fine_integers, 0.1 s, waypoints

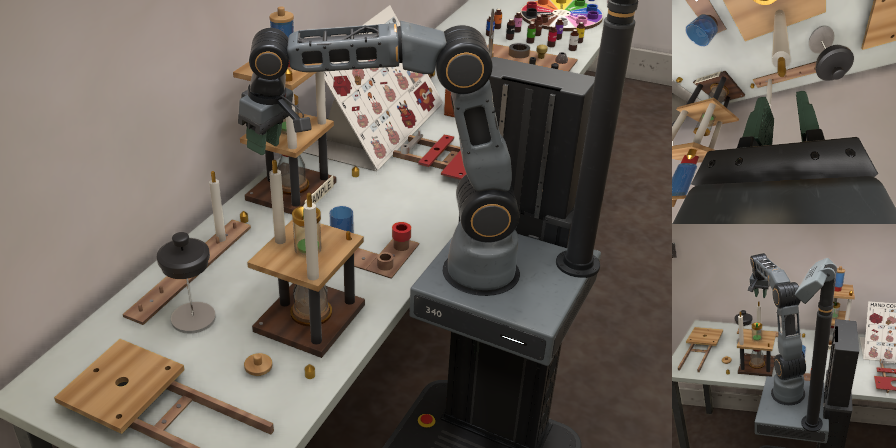R 260 -384 1228, -1 -18 -98, 100 -8 0, 31. Base. Camera 1388 480 2006, -70 -44 -57, -51 86 -3
25997,-38373,122796,22125,20459,-1948,3093,0,0,0

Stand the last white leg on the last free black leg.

23331,-45099,120469,23749,18687,-2059,3613,39,0,-2
